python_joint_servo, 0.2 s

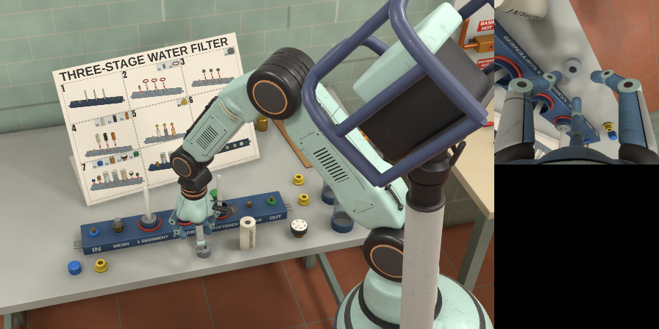R joints 13 32 109 3 32 -76, 446 -111 60, 0 0 -100, 49 87 0, 51, tips 0 -34 147, 29 17 147, -29 17 147. Torso joints 290. Base. Camera -3 930 1266, 23 -72 -65, -95 -30 1
arm.servo_j([0.233, 0.561, 1.905, 0.047, 0.557, -1.334])
arm.gripper.move(0.051)
arm.move_thumb(0.000, -0.034, 0.147)
arm.move_index(0.029, 0.017, 0.147)
arm.move_middle(-0.029, 0.017, 0.147)
torso.move(0.290)
base.move(0.000, 0.000, 0.000)

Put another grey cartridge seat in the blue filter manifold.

arm.servo_j([0.252, 0.562, 1.939, 0.050, 0.527, -1.356])
